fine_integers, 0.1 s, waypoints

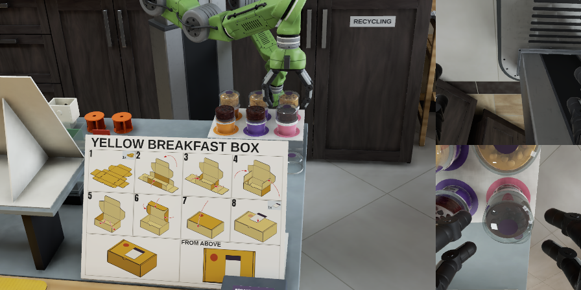R 527 -99 933, 9 -9 -99, 69 73 0, 72, tips 19 -44 146, 18 44 147, -18 44 146, -18 -44 146. L 77 189 598, -25 0 -97, 0 -100 0, 126, tips 18 74 147, 18 -74 147, -18 -74 147, -18 74 147. Base. Camera 1596 -1004 1604, -73 47 -50, 56 83 -5
52747,-9872,93334,11135,28052,-807,7188,1891,-4382,14614,1842,4406,14670,-1842,4414,14629,-1842,-4372,14622,7690,18927,59839,31158,51,-3991,12610,1842,7400,14657,1842,-7408,14654,-1842,-7407,14654,-1842,7408,14653,0,0,0

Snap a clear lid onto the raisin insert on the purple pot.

52738,-10191,94443,11095,27941,-889,7225,1858,-4427,14611,1842,4510,14625,-1842,4381,14629,-1842,-4449,14621,7683,18924,59834,31168,54,-3990,12610,1842,7402,14657,1842,-7409,14653,-1842,-7409,14653,-1842,7409,14653,-24,30,4
